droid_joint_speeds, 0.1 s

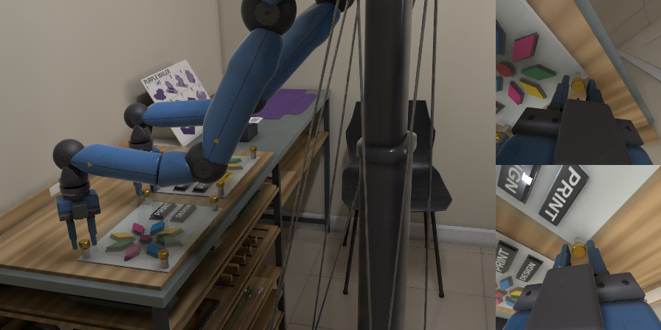R joints -30 36 55 0 -90 -117, 567 64 882, 0 1 -100, 54 84 1, 35. L joints 21 19 82 0 -101 117, 524 385 882, 0 0 -100, 67 75 1, 35. Torso joints 747. Base. Camera -429 1335 1533, 43 -83 -35, -90 -44 -5

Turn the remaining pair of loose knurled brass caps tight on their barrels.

[0.01, 0.00, 0.00, 0.00, 0.00, -2.25, 0.80, 0.00, 0.00, -0.01, 0.00, 0.00, 2.24, 0.81, 0.000, 0.000, 0.000, 0.00]
